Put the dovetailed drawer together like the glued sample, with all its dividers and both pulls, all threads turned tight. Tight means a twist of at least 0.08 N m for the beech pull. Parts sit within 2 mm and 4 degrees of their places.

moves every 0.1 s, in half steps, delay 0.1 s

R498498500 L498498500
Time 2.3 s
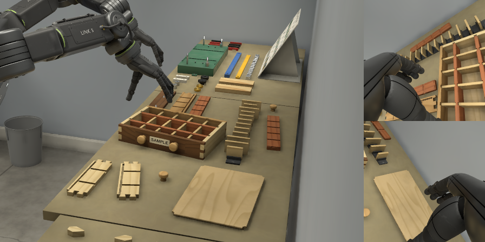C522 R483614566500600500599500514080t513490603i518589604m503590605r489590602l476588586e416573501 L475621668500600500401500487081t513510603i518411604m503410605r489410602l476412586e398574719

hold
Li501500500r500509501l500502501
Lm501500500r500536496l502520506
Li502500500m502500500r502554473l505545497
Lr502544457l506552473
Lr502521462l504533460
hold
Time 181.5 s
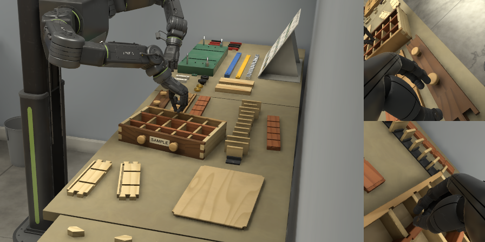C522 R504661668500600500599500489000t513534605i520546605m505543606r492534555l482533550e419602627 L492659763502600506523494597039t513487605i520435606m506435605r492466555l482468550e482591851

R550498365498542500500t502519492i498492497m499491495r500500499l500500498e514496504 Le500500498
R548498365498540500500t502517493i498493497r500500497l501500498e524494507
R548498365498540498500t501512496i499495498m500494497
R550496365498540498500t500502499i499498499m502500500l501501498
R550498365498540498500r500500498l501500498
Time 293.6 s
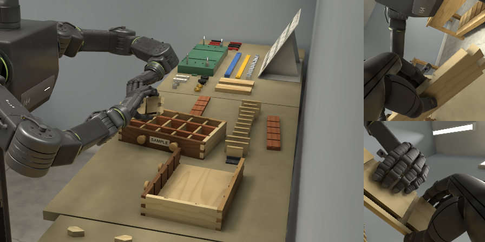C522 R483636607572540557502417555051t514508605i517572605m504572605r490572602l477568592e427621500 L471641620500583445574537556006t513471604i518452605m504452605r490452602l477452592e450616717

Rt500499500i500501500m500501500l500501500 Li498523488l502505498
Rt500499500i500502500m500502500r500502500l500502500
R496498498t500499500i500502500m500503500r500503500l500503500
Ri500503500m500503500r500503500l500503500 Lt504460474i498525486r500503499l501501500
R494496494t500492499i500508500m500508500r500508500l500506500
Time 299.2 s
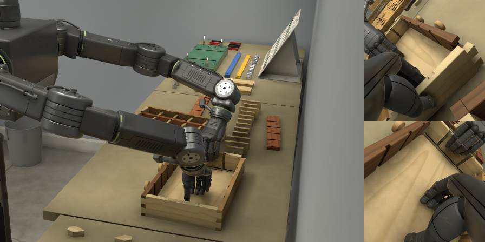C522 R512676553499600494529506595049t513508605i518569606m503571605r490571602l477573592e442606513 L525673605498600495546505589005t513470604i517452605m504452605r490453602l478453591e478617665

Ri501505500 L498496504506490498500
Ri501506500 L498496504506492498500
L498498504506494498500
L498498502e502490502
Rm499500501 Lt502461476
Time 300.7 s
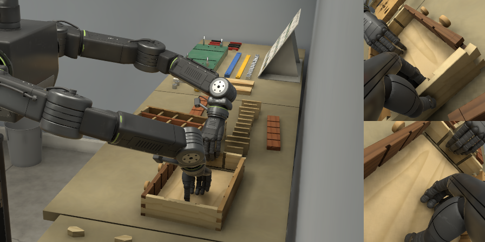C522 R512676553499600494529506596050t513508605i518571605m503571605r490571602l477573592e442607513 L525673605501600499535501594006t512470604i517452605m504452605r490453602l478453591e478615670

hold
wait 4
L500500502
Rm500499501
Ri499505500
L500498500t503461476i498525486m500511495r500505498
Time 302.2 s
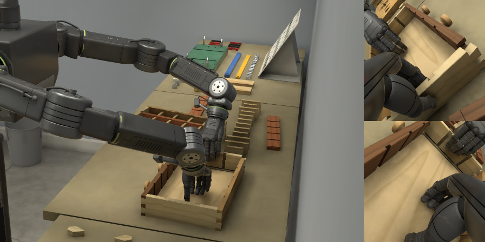C522 R512676553499600494529506596050t513508605i517571605m503571605r490571602l477573592e442607513 L525673604501600499534500594006t512471604i519452605m504452605r489453602l478453591e478615670

L498500492
hold
Rm501500501 L500500496
L500500496
L498500494500504500500
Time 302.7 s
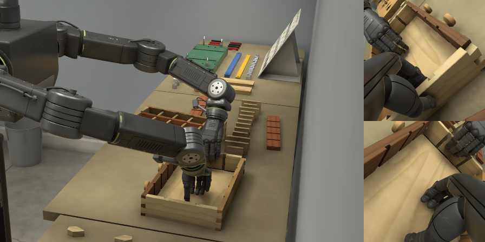C522 R512676553499600494529506596050t513508605i518571605m503571605r490571602l477573592e442607513 L524673603502600499532500595006t512471604i519452605m504452605r489453602l478453591e478615670

L494500494500506500500
L492500494500506500500
Ri500502501 L492500494
Rm500501501 L492500494
L494500496
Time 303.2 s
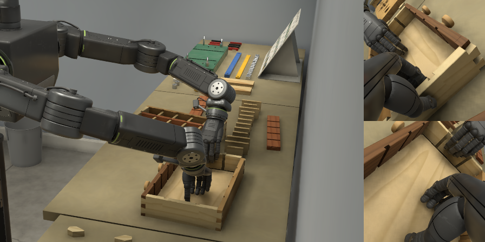C522 R513676553499600494529506595049t513508605i518571605m504570605r490571602l477573592e442606513 L524673602502600499535500594005t513471604i519452605m504453605r489453602l478453591e478615669

Ri499502500 L498500496
L502500496
L502500496500498500500
Rm500501500
Ri500501499
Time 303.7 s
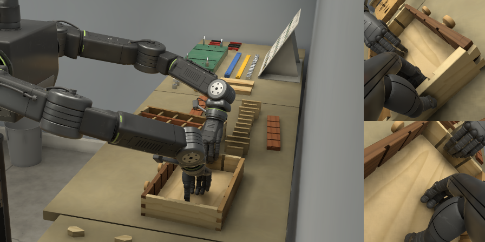C522 R512676553499600494529506595050t513508605i517571606m503570606r490571602l477573592e442607513 L524673601502600499535500594006t513471604i519452605m504453605r489453602l478453591e478616668

L500500500500500500500
Lt504461476
hold
L498500498
Ri500500501 L498500494
L496500492
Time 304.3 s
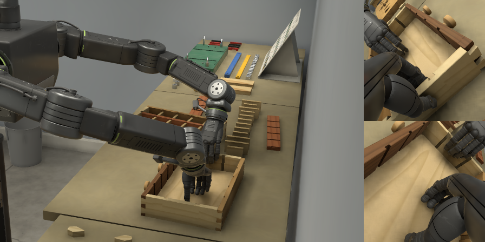C522 R512676553499600494529506595050t513508605i518572605m503570605r490571602l477573592e442607513 L524673601502600499534500594006t513471604i519452605m504453605r489453602l478453591e478616668

L496500490
hold
L498500494
hold
Ri500499500
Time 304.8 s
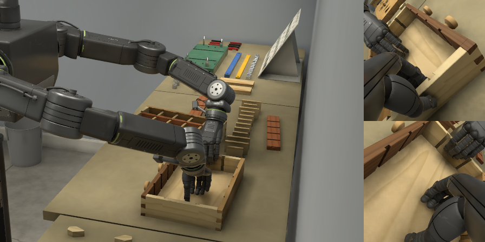C522 R512676553499600494529506595050t513508605i517571605m503570605r490571602l477573592e442607513 L523673600502600499534500594006t513471605i519453605m504453605r489453602l478453591e478616668

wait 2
R496498498m501502501 Lt500478491i498513494m500505497r500503499
R496484496 Lt500499500i500501500m500501500r500501500
R496456498 Lt500501500i500499500m500499500r500499500l500499500
R498424498 Lt500501500i501498500m500498500r500498500l500498500
R498398500500502498500m499499500 L496498500t499500499i500497500m500497500r500497500l500497500
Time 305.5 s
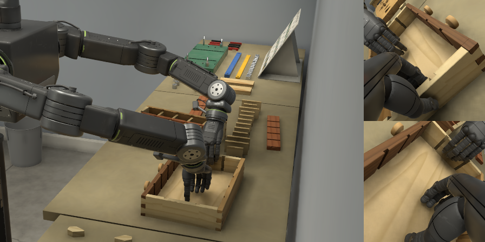C522 R512673553498600493529507595050t513508605i517570605m504572606r490571602l477573592e441605513 L524673599502600499535500594010t514474605i519451606m503452606r489453602l478453591e478616668

R496384500m499499499 L496494500t499501499i500497500m500497500r500496500l500496500
R496386500502502498500 L496480500t499506499i500492500m500492500r500492500l500492501
R496398500502500498500 L496464500t499512499i499488500m500488500r500488500l499489501
R496422500 L498444500t500515500i499484500m500485500r500484500l499485501
R496446500 L498434502t500510500i499489500m500489500r500489500e504466504
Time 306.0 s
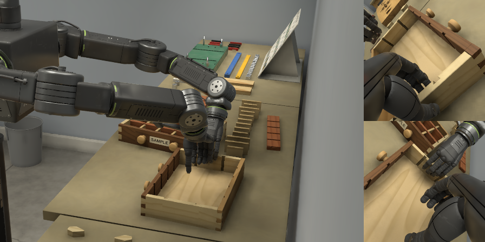C522 R512651552500600493530506595049t513508605i517570605m503571605r490571602l477573592e439593510 L523670599502600499534500594028t512482604i519441605m503441605r489442602l477442592e478614668

R498468502 L498438502r500493500l500492500e504466502
L496450502t500501500l500495500
Ll500497500
L498484500
hold
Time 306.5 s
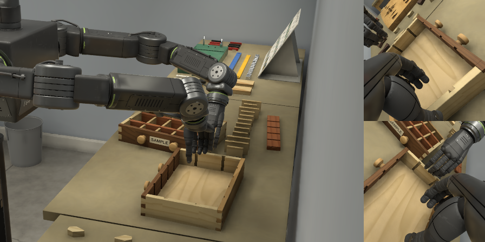C522 R512646553500600494530506595049t513508605i517570605m503571605r490571602l477573592e438590510 L523660599502600499534500594044t513489604i518432605m503433605r489432602l477430592e478608670

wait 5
L496498500
hold
R496498500 L496498502
hold
hold
hold
hold
R498496504504500496500
R502490514516502490500e496506492
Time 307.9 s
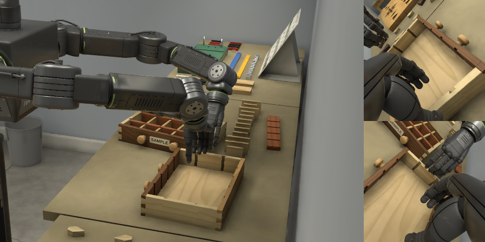C522 R512646553500600494530506595049t513508605i517570605m503571605r490571602l477573592e438590510 L523659599502600499534500594044t513489604i518432605m503433605r489432602l477430592e478608670

R509476526531502479500e488508482
R515458536549508469500e477516469
R525434535563516456500e465520457
R533410521573530446500e453526445
R540390489576548442500e436532436
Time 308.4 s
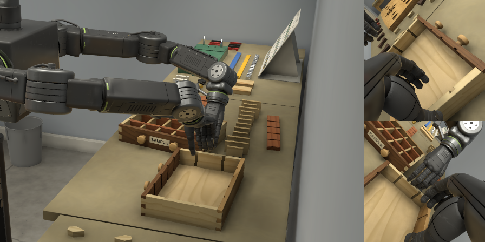C522 R515640559515597517532479593049t513508605i517570605m503571605r490571602l477573592e434591505 L523659600502600499534500594044t513489604i518432605m503433605r489432602l477430592e478608670

R539384445573570444500e424534430 L496498500
R533394395563590456500e414536430
R514426352549604475500
R483472324534610501500e394534437
R443522319519606528500e386530443
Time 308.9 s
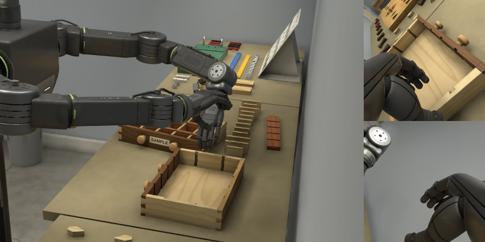C522 R524618548561570538550429550049t513508605i517570605m503571605r490571602l477573592e419596491 L523659599502600499534500594044t513489604i518432605m503433605r489432602l477430592e478608670

R399570335506592556500e389528453
R360600368498570576500e389520463
R333610408492548588500e397512473
R320604445492526590500e407508480
R323588475492510584500e422506488
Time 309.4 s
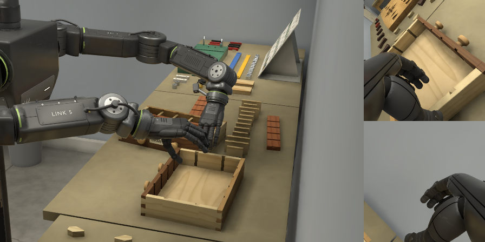C522 R506630515548587505587452502049t513508605i517570605m503571605r490571602l477573592e395601481 L523659599502600499534500594044t513489604i518432605m503433605r489432602l477430592e478608670

R342568494494498572500
R374546503496494558500
R416526506499494538500
hold
R480504503500498510500
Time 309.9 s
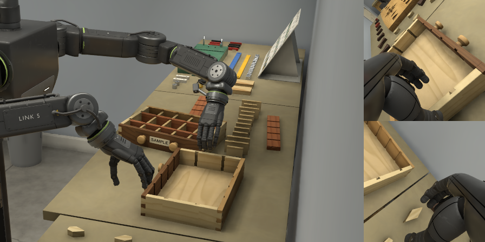C522 R475644511504600500600496501049t513508605i517570605m503571605r490571602l477573592e382602479 L523659599502600499534500594044t513489604i518432605m503433605r489432602l477430592e478608670

hold
hold
R498498502
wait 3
R500498504
hold
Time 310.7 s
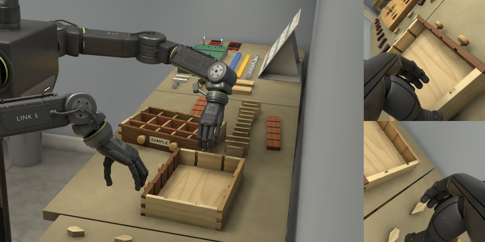C522 R473645511499600500600500502049t513508605i517570605m503571605r490571602l477573592e381602479 L523659599502600499534500594044t513489604i518432605m503433605r489432602l477430592e478608670

R500498504
hold
hold
L498492504500498500500t500503500i500497500m500497500r500497500l500497500
L498484512500496500500t500508500i500491500m500491500r500491500l500495500
L499478532500490500500t500513500i500487500m500486500r500486500l500491498
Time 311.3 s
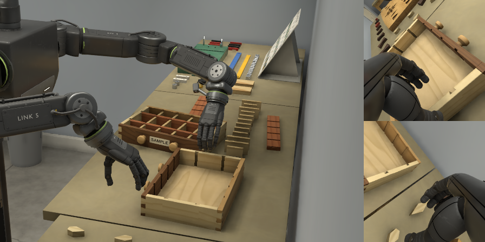C522 R473645511499600500600500502049t513508605i517570605m503571605r490571602l477573592e382602479 L523659599502600499534500594047t513491604i518431605m503431605r489431602l477428592e478608670

L499478554500482500500l500493497
L500484586498470500500l500493497
L501494612498462500500i500498500e467492607
L502502630498456500500e455488617
L502508638500454502500
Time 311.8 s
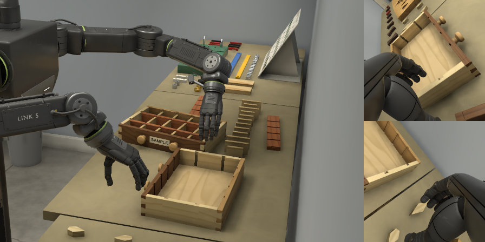C522 R473645511500600500600500502049t513508605i517570605m503571605r490571602l477573592e382602479 L524656614502600499517500599072t513503604i518419606m503418605r489418602l477419589e475606683

L502512640500452502500
L502512642500450502500
L502512642500450502500
L502512642500450500500
L502512642500452500500
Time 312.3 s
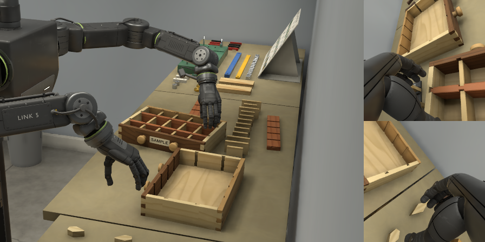C522 R473645512499600500600501502049t513508605i517570605m503571605r490571602l477573592e382602479 L524658642501600499482501598072t513503604i518418606m503418605r489418602l477419589e463605706

L502512640500452500500
L502512640500452502500e436492558
L502512640500452502500
L502512642500450500500
L502512642500450500500
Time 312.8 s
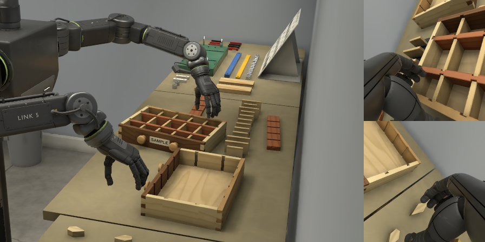C522 R473645512500600500600500502049t513508605i517570605m503571605r490571602l477573592e382602479 L525661671501600499450501587072t513503604i518418606m503418605r489418602l477419589e449605719

L500512642502450500500
L502512640502452500500
L502512640500452502500
L502512640500450500500
L502512640500450500500
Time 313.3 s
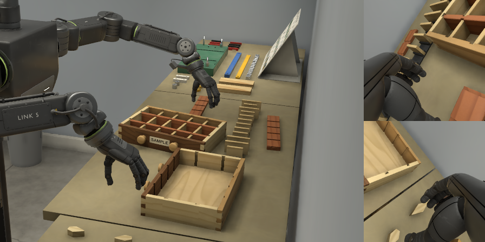C522 R473645512500600500600500502049t513508605i517570605m503571605r490571602l477573592e382602479 L526664700500600499423501564072t513503604i518418606m503418605r489418602l477419589e438605726

L502512640502450500500
L502512640502452500500
L502516632502454500500
L501522614500460500500
L500528592500468500500
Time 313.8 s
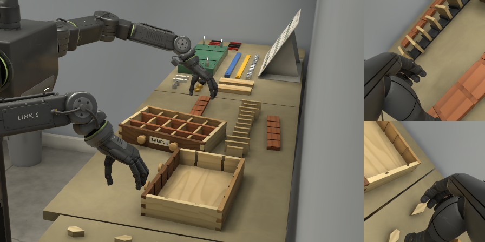C522 R473645512500600500600500502049t513508605i517570605m503571605r490571602l477573592e382602479 L526667728500600499406501535072t513503604i518418606m503418605r489418602l477419589e434605728

L500530560502478500500
L499526534
L498518516502494500500
hold
hold
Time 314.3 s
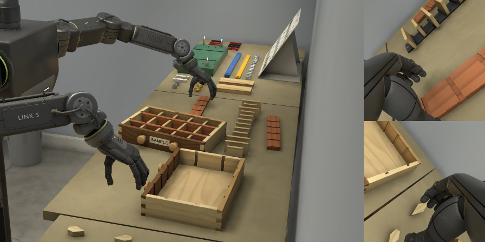C522 R473645512499600500600501502049t513508605i517570605m503571605r490571602l477573592e382602479 L526672739500600499403500522072t513503604i518418606m503418605r489418602l477419589e436607727

hold
L498498498
hold
Rt500501500i500499500r500497500l500497500 L498504498t500494500i500504500m500505500r500505500l500505502
Rt501510499i500495500m500497500 L498516496
Rt500502500i500498500m500498500r500498500l500499500 L500528496t500494500i500504500m500505500r500505500
Rt500508499i500495500m500497500r500499500l500499500 L500534496i500504500m500504500r500504500e518506492
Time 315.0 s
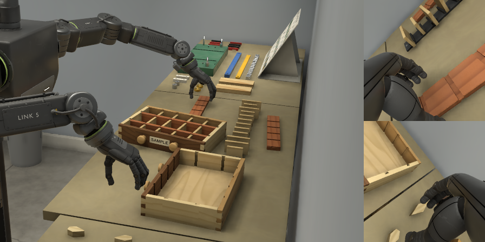C522 R473645512499600500600501502043t513513604i517568605m503569605r490569602l477570592e382602479 L526674739500600500403500522063t513498604i518422606m503423605r489422602l478424591e436607727

Rt499497500i500501500 L500530498t500496500i500501500m500501500
Ri500501500m500499500l500499500 Lt500487500i500505500m500503500l499499500
Lt500499500i500499500m500501500
L498500498t500503500i500501500
hold
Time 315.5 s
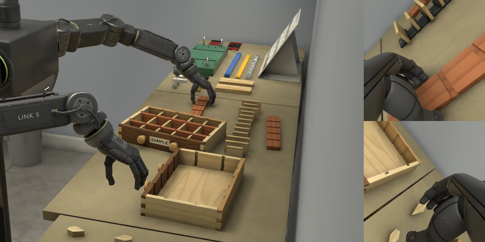C522 R473645512499600500600501502044t512511604i517568605m503568605r490568602l477570592e382602479 L527679738500600500403500522052t513490604i518425606m503426605r489425602l477424591e438608726

hold
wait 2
R496500498
R496500496 L500496498
hold
hold
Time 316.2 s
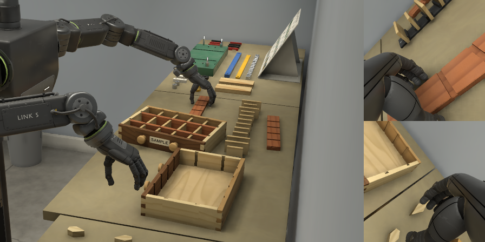C522 R473645512499600500600501502044t512511604i517568605m503568605r490568602l477570592e382602479 L527679738500600500403500522057t513495604i518426606m503426605r489425602l477424591e438608726

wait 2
Lt500495500i500504500m500505500r500505500l500505500
hold
Lt500495500i500504500m500505500r500505500l500505500
Lt500495500i500504500m500505500r500505500l500505500
Lt500496500i500504500m500505500r500505500l500506500
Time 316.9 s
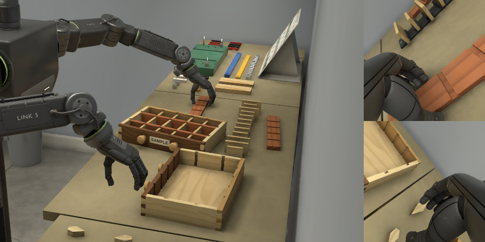C522 R473645511499600500600501502044t512511604i517568605m503568605r490568602l477570592e381602479 L527679738500600500403500522048t513491604i518429606m503431605r489430602l477429592e438608726

Lt500496500i500504500m500505500r500505500l500505500
Lt500501500i500505500m500501500r500505500l500505500
Li500505500r500505500l500505500
Li500506500r501500500l500505500
Lt500489499i500504499m500503499r500501500l500502500
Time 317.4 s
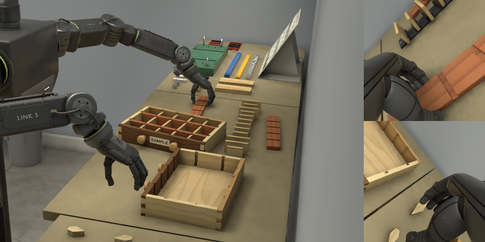C522 R473645511499600500600501502044t512511604i517568605m503568605r490568602l477570592e381602479 L527679738500600500403500522043t513490605i518435606m503434606r489437602l477438592e438608726

Lt502471493i499511497m500508498r500503499
Lt504456484i499520494m500512496r500506499l500499500
R500498506500500498500 L498494500t505456482i499523493m500513496r501507499
R506496516498498496500 L496486500t504456481i500526492m501515495l500501500
R515494538498494490500 L496466500m501515496l500502500
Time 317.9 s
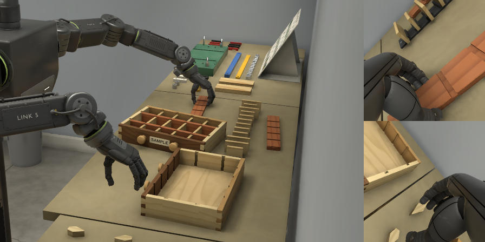C522 R473645512500600500600500502044t512511604i517568605m503568605r490568602l477570592e381602479 L527679738500600500403500522038t513486604i517436605m503436605r489437602l477439592e438608726

R526490563496490484500 L496440500502502500500
R536488589493486478500 L498416496
R547484609491484474500 L498396492500500500500
R551482623491482470500 L501396474494496504500
R553482627491482468500 L503408452490492508500
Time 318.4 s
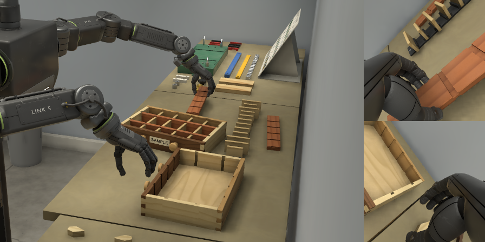C522 R480643525510599497599490509044t512511604i517568605m503568605r490568602l477570592e390603480 L527667738500600500403500523037t514486604i519436605m504436605r490437602l477441592e435605728

R553482629491482468500 L506430424484490514500
R553482629493482468500e609516543 L509450398480486519500
R555482629493480468500e609516551 L513464378477484523500
R555482629493480468500e606514555 L514474368475484525500
R553484629491480468500 L514478364475484525500
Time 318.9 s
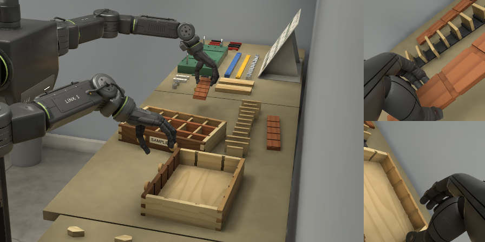C522 R492639551532594493593470522044t512511604i517568605m503568605r490568602l477570592e412605487 L528653722491599490402493516037t514486604i519436605m504436605r490437602l477441592e436603727

R553482627491482468500 L514478364475482525500
R553482627491482468500 L514478364475482525500
R555482627491482468500e588522584 L512478364473482527500e555486463
R555482627491480468500e582516590 L512478364473482527500e557484460
R555484627491480468500e575514592 L512478364475482525500
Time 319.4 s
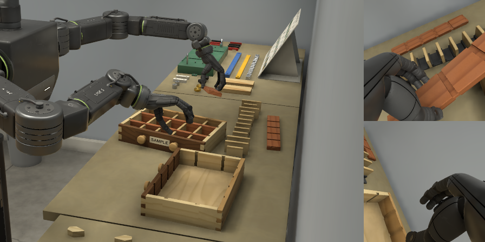C522 R504636578552585493581453536044t512511604i517568605m503568605r490568602l477570592e432610502 L532649694476592470403477506037t514486604i519436605m504436605r490437602l477441592e445602722

R555484625491480468500e567516594 L512480362475482525500
R555484625491482468500e561516600 L512480362475482525500
R555484625491482468500e555514605 L512480362473482525500
R555484625491482468500e547514605 L512480364473482525500t502457481
R553486621491482468500e539512603 L510482370475482525500
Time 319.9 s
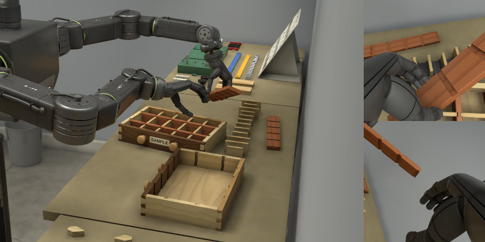C522 R517632604570571496563440549044t512511604i517568605m503568605r490568602l477570592e446612522 L535645665466580451408460500037t514486604i519436605m504436605r490437602l477441592e457600713

R549486613491482470500 L509482378477484523500
R541488593491484476500 L507484398480488519500
R530490567494488482500 L504488424486490512500
R519494539496494488500 L501490452490494508500
R508496518 L499494474
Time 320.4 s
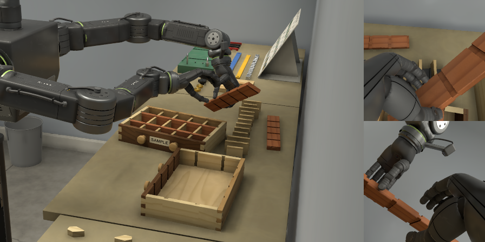C522 R527629626582557501545433559044t512511604i517568605m503568605r490568602l477570592e452614541 L537642642461566436415447498037t513486604i519436605m504436605r490437602l477441592e465600702

R502498506500498496500 L498496488
hold
hold
hold
hold
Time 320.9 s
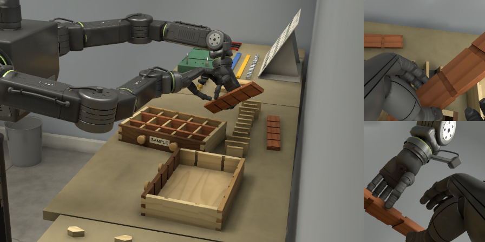C522 R528629629584555502542432560044t512511604i517568605m503568605r490568602l477570592e452615543 L538641639460563434416445498037t513486604i519436605m504436605r490437602l477441592e466600701

hold
hold
R496496496
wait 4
B500502499
B500509495
